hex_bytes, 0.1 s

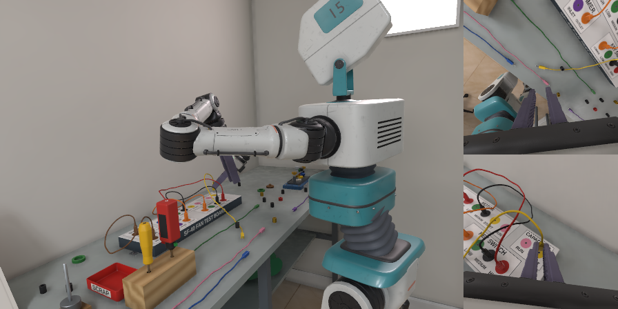R -97 385 1436, -71 71 2, 3 0 100, 11. L -8 255 1023, 27 96 11, -37 0 93, 24. Base. Camera 1324, -1 17 99, 100 6 0

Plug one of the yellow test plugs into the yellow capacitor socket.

7E580181C800800800FFF800800800800800800D02800800800
